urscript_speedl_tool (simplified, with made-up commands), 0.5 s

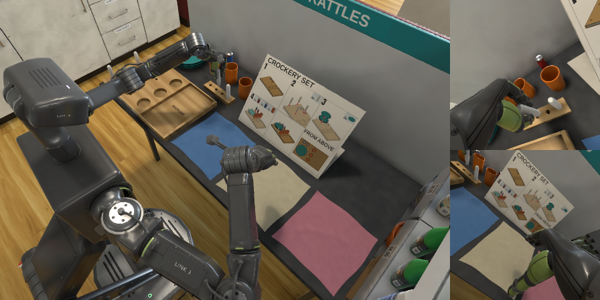R 85 753 445, -1 100 -1, 65 1 76, 96, tips 15 -12 123, 21 106 124, 4 106 125, -13 107 122, -28 104 102. L -28 821 969, 0 100 0, -64 0 -77, 10, tips 15 -27 124, 24 -53 126, 6 -51 126, -10 -42 55, -22 -42 51. Base. Camera 1753, 0 82 57, 100 0 0

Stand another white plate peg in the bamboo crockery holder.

right: speedl(in_tool([0.001, 0.000, -0.001, 0.00, 0.00, 0.00]), a=5)
right: rq_move(0)
right: set_thumb([0.000, 0.000, 0.000])
right: set_index([0.000, 0.000, 0.000])
right: set_middle([0.000, 0.000, 0.000])
right: set_ring([0.000, 0.000, 0.000])
right: set_little([0.000, 0.000, 0.000])
left: speedl(in_tool([-0.166, 0.074, -0.026, 0.01, 0.00, 0.02]), a=5)
left: rq_move(255)
left: set_thumb([0.002, -0.011, -0.004])
left: set_index([-0.002, 0.004, -0.003])
left: set_middle([0.000, 0.005, -0.003])
left: set_ring([0.000, 0.000, 0.000])
left: set_little([0.000, 0.000, 0.000])
set_base([0.000, 0.000, 0.000])
